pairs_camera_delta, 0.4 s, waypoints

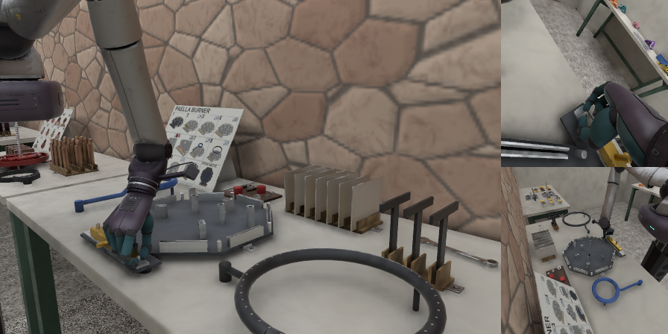R -221 190 787, 2 98 22, -29 21 -93, 4, tips 18 33 107, 19 59 107, 7 45 65, -10 42 58, -22 42 52. Base. Camera 1189, -2 -98 -22

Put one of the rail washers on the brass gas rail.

position x=+0 y=+0 z=+0 grip=+6 thumb thumb_x=+0 thumb_y=-5 thumb_z=+0 index index_x=+0 index_y=+5 index_z=+0 middle middle_x=+0 middle_y=+0 middle_z=+0 ring ring_x=+0 ring_y=-1 ring_z=+0 little little_x=+0 little_y=+0 little_z=+0 | base forward=+0 left=+0 turn_left=+0.0
